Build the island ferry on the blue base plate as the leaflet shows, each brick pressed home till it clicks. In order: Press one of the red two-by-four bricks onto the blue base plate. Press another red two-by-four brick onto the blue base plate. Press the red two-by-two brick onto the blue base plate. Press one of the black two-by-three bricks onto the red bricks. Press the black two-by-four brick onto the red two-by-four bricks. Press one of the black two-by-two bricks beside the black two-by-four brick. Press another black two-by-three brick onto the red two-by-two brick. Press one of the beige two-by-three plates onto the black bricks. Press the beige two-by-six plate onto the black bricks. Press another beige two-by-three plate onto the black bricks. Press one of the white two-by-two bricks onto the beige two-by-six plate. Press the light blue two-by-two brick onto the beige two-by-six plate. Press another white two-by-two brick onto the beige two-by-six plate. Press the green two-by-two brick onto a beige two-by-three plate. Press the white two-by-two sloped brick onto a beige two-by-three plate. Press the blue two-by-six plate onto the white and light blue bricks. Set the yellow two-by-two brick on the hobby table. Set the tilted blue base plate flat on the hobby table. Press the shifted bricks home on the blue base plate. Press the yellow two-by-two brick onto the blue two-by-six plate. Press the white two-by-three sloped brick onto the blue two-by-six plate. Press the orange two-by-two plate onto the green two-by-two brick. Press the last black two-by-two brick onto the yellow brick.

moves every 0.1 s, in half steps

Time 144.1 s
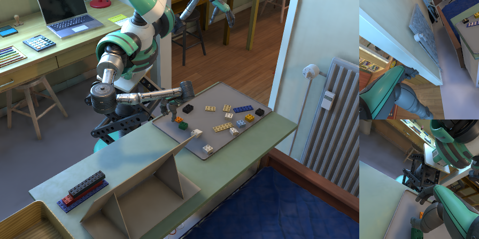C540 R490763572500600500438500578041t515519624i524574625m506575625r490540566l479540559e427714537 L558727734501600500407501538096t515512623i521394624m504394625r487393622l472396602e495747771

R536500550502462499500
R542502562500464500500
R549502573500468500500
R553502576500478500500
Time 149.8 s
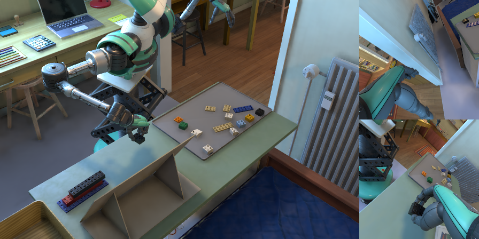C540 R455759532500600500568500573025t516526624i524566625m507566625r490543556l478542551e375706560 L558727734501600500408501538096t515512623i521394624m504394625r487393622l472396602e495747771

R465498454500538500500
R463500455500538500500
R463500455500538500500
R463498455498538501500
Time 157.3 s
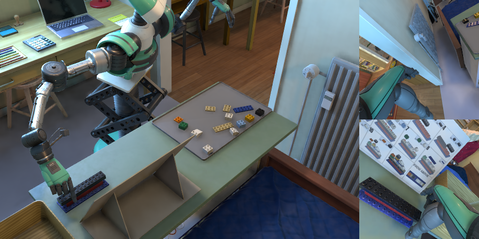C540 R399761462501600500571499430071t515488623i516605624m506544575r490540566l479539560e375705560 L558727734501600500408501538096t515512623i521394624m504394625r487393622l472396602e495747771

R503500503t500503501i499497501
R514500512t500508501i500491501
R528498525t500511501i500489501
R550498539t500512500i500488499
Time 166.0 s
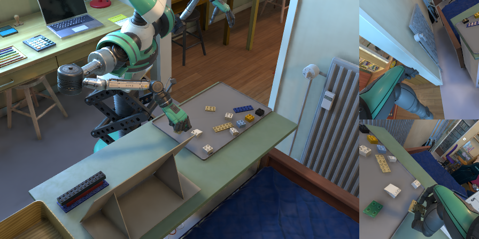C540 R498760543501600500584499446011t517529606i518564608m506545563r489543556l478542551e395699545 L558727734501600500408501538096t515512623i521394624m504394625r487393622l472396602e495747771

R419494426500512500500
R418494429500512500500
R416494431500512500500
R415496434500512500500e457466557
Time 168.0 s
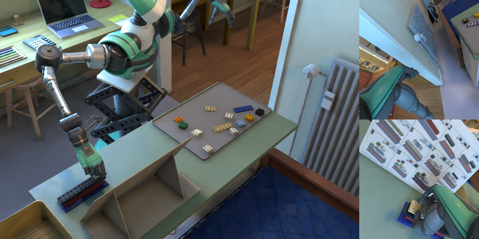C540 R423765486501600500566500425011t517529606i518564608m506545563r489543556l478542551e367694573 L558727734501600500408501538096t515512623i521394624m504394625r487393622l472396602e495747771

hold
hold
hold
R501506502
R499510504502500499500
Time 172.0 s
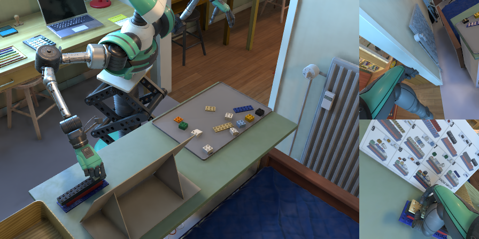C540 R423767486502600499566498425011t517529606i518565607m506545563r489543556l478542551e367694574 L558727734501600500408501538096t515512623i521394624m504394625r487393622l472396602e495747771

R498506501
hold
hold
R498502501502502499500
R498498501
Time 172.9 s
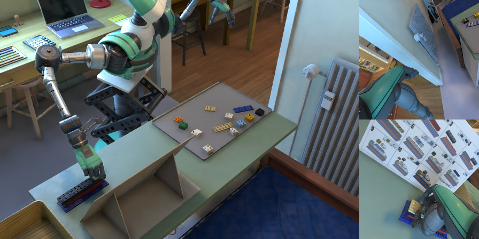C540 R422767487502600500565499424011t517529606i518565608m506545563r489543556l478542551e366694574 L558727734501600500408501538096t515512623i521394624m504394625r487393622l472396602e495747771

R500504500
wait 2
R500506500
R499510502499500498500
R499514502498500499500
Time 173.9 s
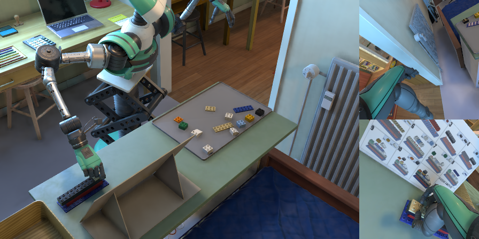C540 R422769487504600497565495424011t517530605i518566606m506545563r489543556l478542551e366695575 L558728735501600500408501538096t515512623i521394624m504394625r487393622l472396602e495747771

R497528505
R497532505502498499500
R497536505
R499502498502500501500
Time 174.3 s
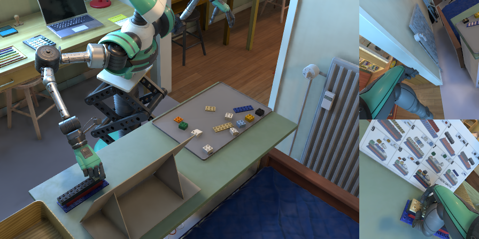C540 R422769487506600496565493424011t517531603i517567606m506545563r489543556l478542551e365697576 L558728735501600500408501538096t515512623i521394624m504394625r487393622l472396602e495747771

hold
hold
hold
R500506500
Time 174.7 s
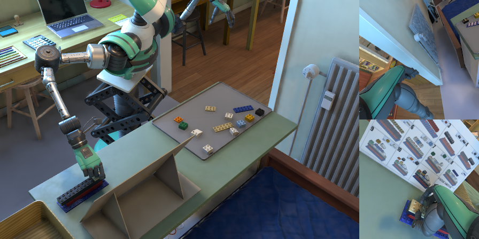C540 R422769487505600496564494424011t517530606i518566607m506545563r489543556l478542551e365696576 L558728734501600500408501538096t515512623i521394624m504394625r487393622l472396602e495747771

hold
R501504502502498501500t500502499i500497499
R501500502t500501500i500499500
Rt500499500i500501500
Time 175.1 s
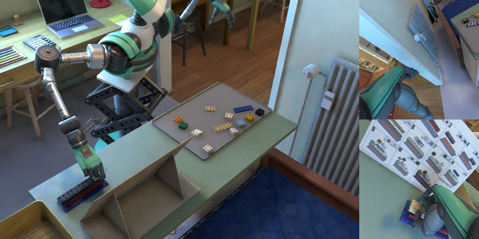C540 R422769487505600497565495424011t517529606i517566607m506545563r489543556l478542551e365696576 L558727734501600500408501538096t515512623i521394624m504394625r487393622l472396602e495747771

Rt500498500i500502500
R500498500t500497500i500503500
Rt500496500i500504500
R500488500t500499500i500499500m500499503r500499502l500499502
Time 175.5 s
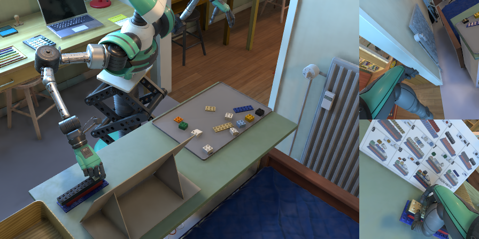C540 R422768487505600498565495424016t517526606i517569607m506545563r489542556l478542551e365696576 L558727734501600500408501538096t515512623i521394624m504394625r487393622l472396602e495747771

R503474503i500499500m500498507r500499504l500499503
R519468513m500498507r501497505l501498506
R545472530t500500501m500499507r500499506l501499504
R568480544500502500500m500500505r500500504l500500503
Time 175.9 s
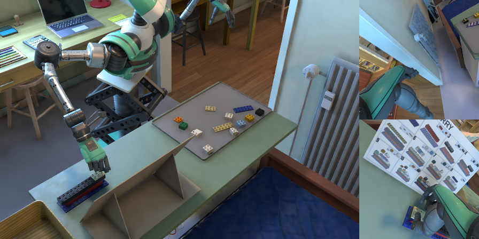C540 R429762491505600497565495424014t517526606i517567607m506543571r490540562l478540556e366692577 L558727734501600500408501538096t515512623i521394624m504394625r487393622l472396602e495747771

R583488554500504500500r500501503l500500502
R591494558500504500500m500501502r500500502
R592498560500504500500r500500502l501500502
R592502560500506500500r500500502e541454477
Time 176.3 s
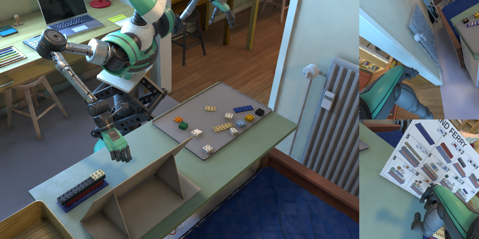C540 R448761504503600497563495422014t517526607i517567607m506544574r490540565l478540558e373677575 L558727734501600500408501538096t515512623i521394624m504394625r487393622l472396602e495747771

R592504560502508499500l501500501
R591502558501508498500l500499501
R590500556499508498500
R591500558500508500500
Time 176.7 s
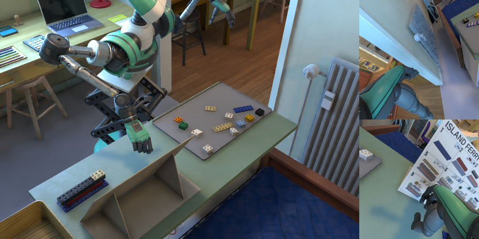C540 R467761516504600497558495419014t517526607i517567607m506544574r490541566l478539560e378678567 L558727734501600500408501538096t515512623i521394624m504394625r487393622l472396602e495747771

R591502558500506500500
R591502558500506500500
R591502558500506500500
R589502559500506500500
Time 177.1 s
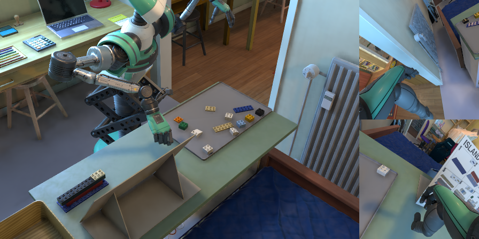C540 R487762529503600497555496416014t517526607i517567607m506544574r490541566l478539560e388689553 L558727734501600500408501538096t515512623i521394624m504394625r487393622l472396602e495747771

R589502559500508500500
R591502558500508500500
R592502560500506500500
R590502560500506500500
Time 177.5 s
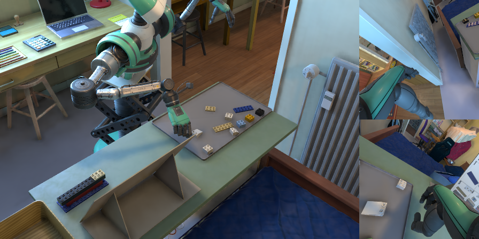C540 R507762542503600497550496413014t517526607i517567607m506544574r490541566l478539560e407711540 L558727734501600500408501538096t515512623i521394624m504394625r487393622l472396602e495747771

R590502560500506500500e626612489
R592502560500506500500e633592505
R592502562499506502500e631572518
R592504562501504502500e626554530
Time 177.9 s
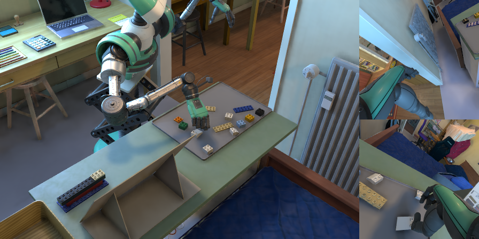C540 R526762554502600497546497411014t517526607i517567607m506544574r490541566l478539560e435732540 L558727734501600500408501538096t515512623i521394624m504394625r487393622l472396602e495747771

R590502562500504500500e616538538
R585506560e605526541
R579504553499502498500
R568508544
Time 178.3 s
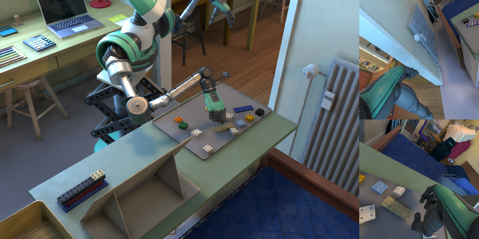C540 R544763566501600497544497410014t517526607i517567607m506544574r490541566l478539560e458738548 L558728734501600500408501538096t515512623i521394624m504394625r487393622l472396602e495747771

R555510536
R537512524
R517518514
R505516503
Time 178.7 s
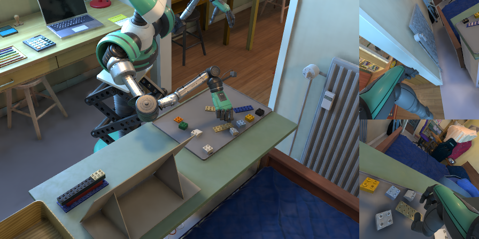C540 R551767571502600497544497410014t517526607i517567607m506544574r490541566l478539560e466739554 L558728734501600500408501538096t515512623i521394624m504394625r487393622l472396602e495747771

R500508500
hold
hold
R498514501501500502500
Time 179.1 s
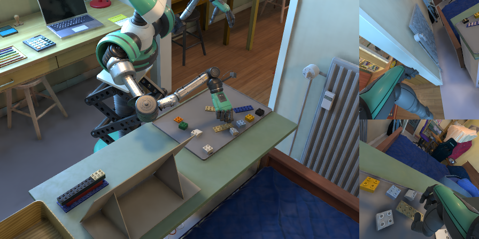C540 R551767570502600497544496410014t517526607i517567607m506544574r490541566l478539560e466740554 L558727734501600500408501538096t515512623i521394624m504394625r487393622l472396602e495747771

R499530498502500501500
R499540498504502501500
R499540498502502501500
R498530501
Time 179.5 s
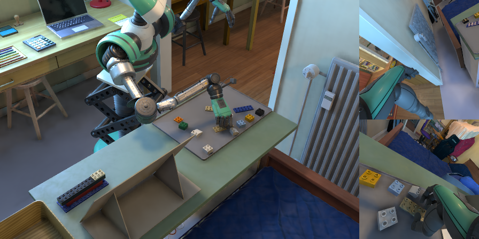C540 R551776570500600499543499410014t517526607i517567607m506544574r490541566l478539560e465743555 L558727734501600500408501538096t515512623i521394624m504394625r487393622l472396602e495747771

R498520501
R500510500
R500504500
hold
Rt500503500i500498501
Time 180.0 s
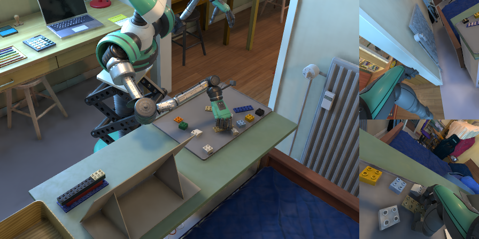C540 R551778570501600499543499410014t517526607i517567607m506544574r490541566l478539560e464744555 L558727734501600500408501538096t515512623i521394624m504394625r487393622l472396602e495747771

Rt500505500i500496501
Ri500495501
Ri500495500
Ri501494500
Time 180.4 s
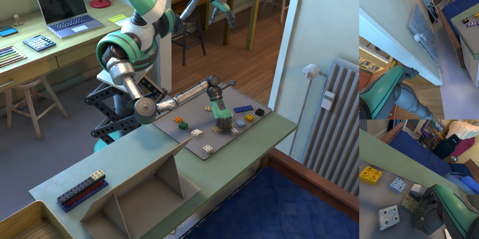C540 R551778570501600499543499410009t517530607i517564609m506544574r490541566l478539560e464744555 L558727734501600500408501538096t515512623i521394624m504394625r487393622l472396602e495747771

Rt500499499i500497498
Rt501502498i501496497m500500497r500500497l501500497
hold
Rt501504499i501496499m500500497r500500497
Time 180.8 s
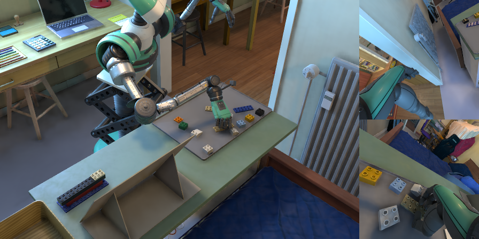C540 R551778570501600499543499410008t518530606i518562607m506544571r490541563l479539557e464744555 L558728734501600500408501538096t515512623i521394624m504394625r487393622l472396602e495747771

R500500500t500502499i500497499m500500497r500500497l501500497
Rm500500497
Rr500501498l500501498
hold
R500498500
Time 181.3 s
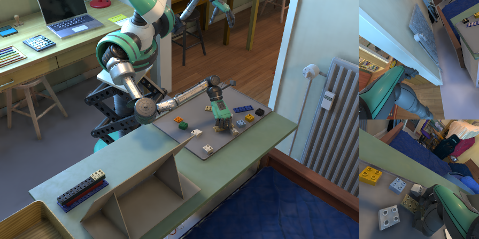C540 R551778570501600499543499410008t518530607i518562608m506544568r490541561l479540554e464744555 L558727734501600500408501538096t515512623i521394624m504394625r487393622l472396602e495747771

R500484500e503488495
R497464497
R481448487
R461444474
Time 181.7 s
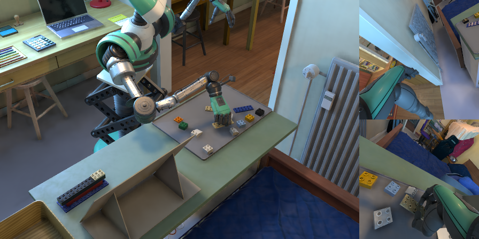C540 R548770569501600499543499410008t518530607i518562608m506544568r490541561l479540554e464741553 L558728734501600500408501538096t515512623i521394624m504394625r487393622l472396602e495747771

R437456457501498502500
R420470443i501496499
R412482437500496500500t500502499
R410490438500492500500t500503498i501495498m500500499r500501499e388462455
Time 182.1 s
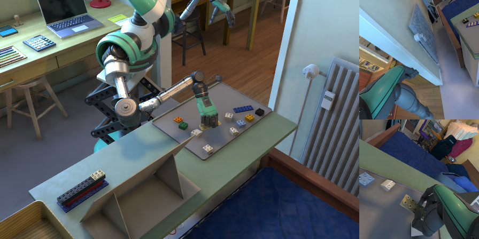C540 R531764557501600499545498411008t518530607i518562608m506544568r490541560l479540554e447737544 L558728734501600500408501538096t515512623i521394624m504394625r487393622l472396602e495747771

R410492440501490502500m500500498r500501498l500501499
R410492438501492502500t500504498i501494497m500500497r500501497l500501498
R412494437500492500500t500503498i501495497
R410494438500492500500i501495498m500501498
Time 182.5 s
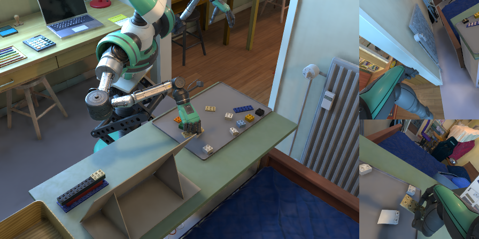C540 R512763543501600499551498414007t518530607i518562608m506544565r490542558l478541553e421724538 L558727734501600500408501538096t515512623i521394624m504394625r487393622l472396602e495747771

R410492438500492500500t499502499m500501500
R410492438500492500500i500496498m500500501r500500501l500500501
R410494438500492500500t499501499m500499502e401380553
R409494436500492500500m500499502r500499502l501499502e415398564
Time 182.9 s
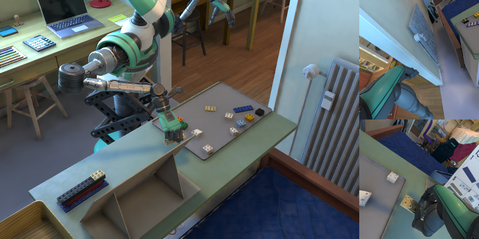C540 R493762530501600498557498418007t517530607i518562608m506544566r490542559l478541553e397698545 L558727734501600500407501538096t515512623i521394624m504394625r487393622l472396602e495747771

R409492436500492500500t500502499i501496498e427416568
R409492436500492500500t500502498e439432569
R410494438500492500500t500503498i501495497m500501499r499500499l500501499
R412494437500492500500m500501498r499501498
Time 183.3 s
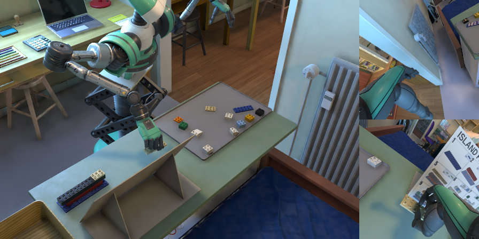C540 R473761517501600498562498421008t518530607i518562608m506544566r490541559l479541554e383682560 L558728734501600500408501538096t515512623i521394624m504394625r487393622l472396602e495747771

R412492437500492500500t499504498i501494497l500501498
R410492438500490500500m500500498r500501498l500501498
R410494438500490500500m500500498r500501498e473496535
R412494437498492501500e466522525
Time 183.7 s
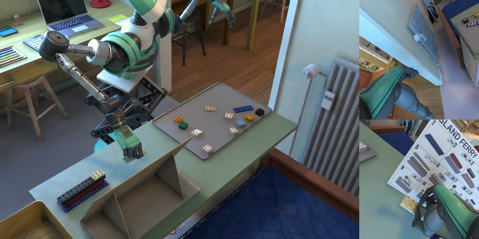C540 R454759503502600498567498426008t517530607i518562608m506545564r490543557l478542552e377677569 L558728734501600500408501538096t515512623i521394624m504394625r487393622l472396602e495747771

R412494437498492501500
R410494440501490502500
R410496440501490502500
R412496439498492501500
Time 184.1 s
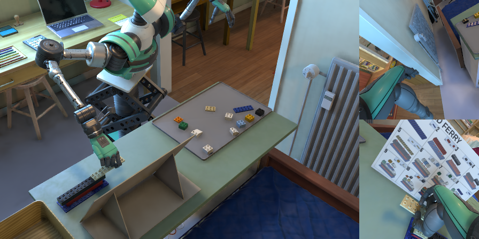C540 R434758490502600498571498430008t517530607i518562608m506545563r490543557l478542552e370687573 L558727734501600500408501538096t515512623i521394624m504394625r487393622l472396602e495747771

R412496439498494501500
R412498439501494502500
R418502444
R428506449
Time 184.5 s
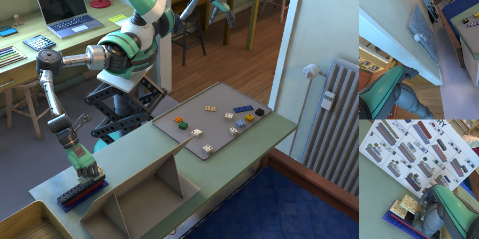C540 R416759477502600499573498432008t517530607i518562608m506545563r490543557l478542552e368697571 L558727734501600500408501538096t515512623i521394624m504394625r487393622l472396602e495747771

R442514461498500501500
R460522472
R479526487
R494522495t500502498i501496498
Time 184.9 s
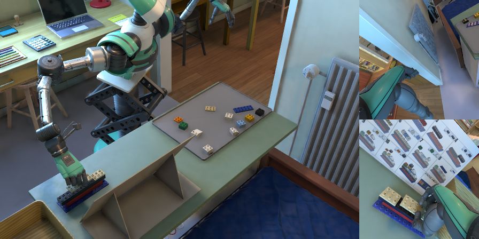C540 R409763472502600498573497432008t517530607i518562608m506545563r490543557l478542552e369702568 L558727734501600500408501538096t515512623i521394624m504394625r487393622l472396602e495747771

R500512500t500501499m500500502r500499501l501499501
Rm500500503r500499502l501499502
Rr500499503
Rm500499502l500499502
R500500500
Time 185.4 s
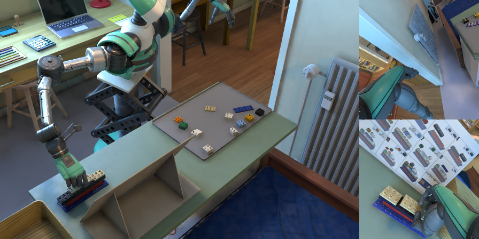C540 R409764472502600498573497432008t517530607i518562608m506544566r490542559l479541554e369703568 L558727734501600500408501538096t515512623i521394624m504394625r487393622l472396602e495747771

R501506504
R503510510502502501500
R502508508
R501506504502502499500
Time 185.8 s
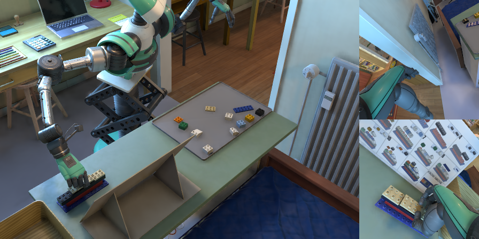C540 R409766474501600499573499431007t517530607i518562608m506544567r490542560l478540554e369702568 L558727734501600500408501538096t515512623i521394624m504394625r487393622l472396602e495747771

R501506502
R500506500
R500504500
hold
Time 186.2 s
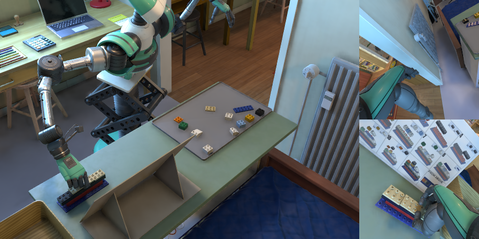C540 R409767474501600499572498431007t517530607i518562608m506544567r490542560l478540554e369703568 L558727734501600500408501538096t515512623i521394624m504394625r487393622l472396602e495747771

hold
R500504500
R501508502t499502498m500500501
R499512502t499503498m500501500
R499516502m500501499r500500499l501501499
R499518502499500498500i501494498m500501498r500501498
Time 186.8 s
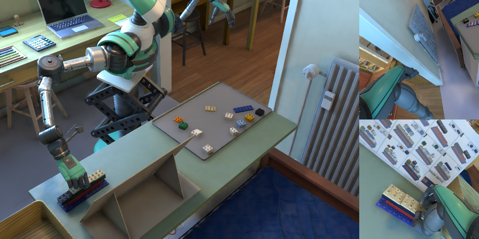C540 R409768474502600499572498431008t517531606i518563607m506544567r490542560l478540554e369703568 L558728734501600500408501538096t515512623i521394624m504394625r487393622l472396602e495747771

R499522502t500503499m500500497l500501498
R499526502r500501498
R499530502501498502500t501504499m500500498r500501498l500501498
R499534502
